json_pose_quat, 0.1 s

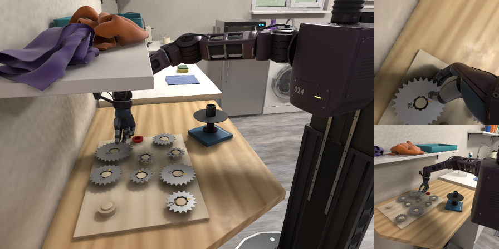R 591 -319 911, 35 67 -66, -30 -58 -75, 14, tips 13 26 105, 20 53 105, 5 52 104, -8 34 55, -18 33 50. Base. Camera 681 447 1335, -37 -82 -44, -91 41 0
{"arm": {"position": [0.591, -0.319, 0.911], "rotation": [0.401, -0.884, 0.217, -0.099], "gripper": 0.014, "thumb": [0.013, 0.026, 0.105], "index": [0.020, 0.053, 0.105], "middle": [0.005, 0.052, 0.104], "ring": [-0.008, 0.034, 0.055], "little": [-0.018, 0.033, 0.050]}, "base": [0.000, 0.000, 0.000]}

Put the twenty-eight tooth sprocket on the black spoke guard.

{"arm": {"position": [0.592, -0.319, 0.911], "gripper": 0.003, "thumb": [0.013, 0.033, 0.105], "index": [0.020, 0.048, 0.105], "middle": [0.005, 0.049, 0.105], "ring": [-0.009, 0.034, 0.055]}}
